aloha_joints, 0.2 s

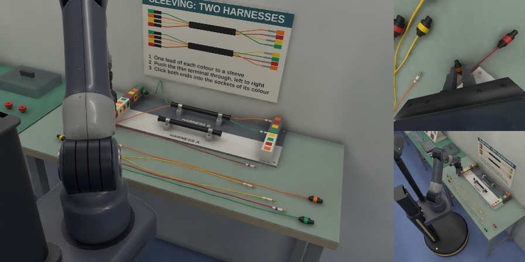R joints -37 43 91 0 45 65, 421 271 17, 0 1 -100, 48 88 1, 14. Torso joints 456. Base. Camera -381 -430 691, 76 34 -55, 44 -89 6
[-0.640, 0.759, 1.583, 0.008, 0.793, 1.131, 0.13, 0.456, 0.000, 0.000, 0.000]

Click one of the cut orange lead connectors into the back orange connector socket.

[-0.642, 0.741, 1.581, 0.008, 0.812, 1.133, 0.00, 0.456, 0.000, 0.000, -0.001]
